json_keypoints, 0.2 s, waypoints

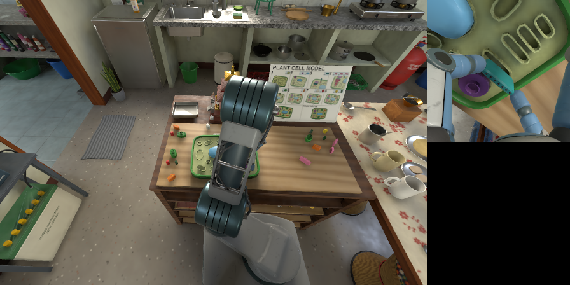R 472 5 85, -8 -1 -100, 3 -100 1, 52, tips 0 -35 158, 112 0 148, 0 36 158, -112 0 147. Base. Camera 13 163 741, 60 0 -80, 0 -100 0
{"arm": {"points": [481.8, 6.5, 204.9, 470.8, 41.3, 85.1, 473.0, -30.9, 85.6], "thumb": [0.0, -35.2, 157.5], "index": [112.2, 0.0, 147.7], "middle": [0.0, 36.0, 157.9], "ring": [-112.0, 0.0, 147.1]}, "base": [0.0, 0.0, 0.000]}

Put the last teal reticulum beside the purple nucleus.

{"arm": {"points": [480.3, 10.2, 198.7, 470.0, 39.6, 79.2, 469.5, -18.5, 79.1], "thumb": [0.0, -31.6, 156.6], "index": [112.1, 0.0, 147.8], "middle": [0.0, 29.7, 155.9], "ring": [-111.7, 0.0, 147.3]}, "base": [0.2, 0.0, -0.001]}
